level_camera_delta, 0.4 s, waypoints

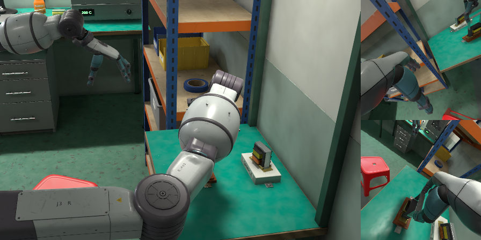R 94 696 1190, 1 100 0, -19 0 98, 41, tips 22 17 153, 22 100 155, 9 56 78. L -261 636 1504, 0 100 1, -94 0 -34, 119, tips 22 14 152, 30 -130 154, 6 -130 154. Camera 841, 1 47 88, 100 -2 0

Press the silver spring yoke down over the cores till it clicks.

R500540500500500500484t503538492i504462492m500499501 L500500501499499500500
